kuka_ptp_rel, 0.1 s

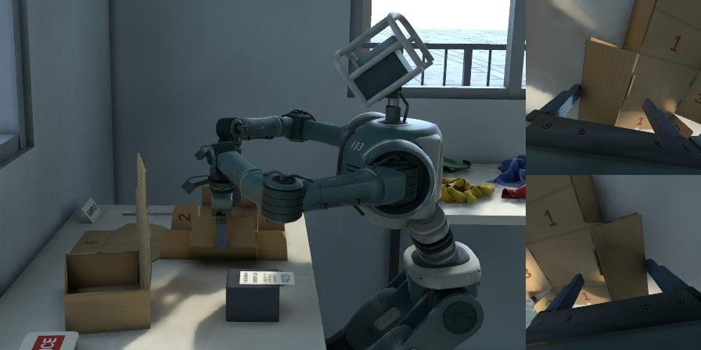R joints 91 54 -85 105 -80 85 -129, 452 -200 80, 1 22 -97, 2 -97 -22, 110. L joints 89 37 -83 103 -84 85 -113, 449 91 81, 1 -22 -97, 1 -97 22, 110. Torso joints 254. Base. Camera 336 2011 668, 1 -97 -22, -100 -1 1

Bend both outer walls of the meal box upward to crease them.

R: PTP_REL {A1 0.63, A2 -1.59, A3 0.42, A4 -0.29, A5 0.36, A6 0.55, A7 1.48}
R: GRIP(109.9)
L: PTP_REL {A1 0.73, A2 -1.86, A3 0.32, A4 -1.08, A5 0.40, A6 0.55, A7 0.93}
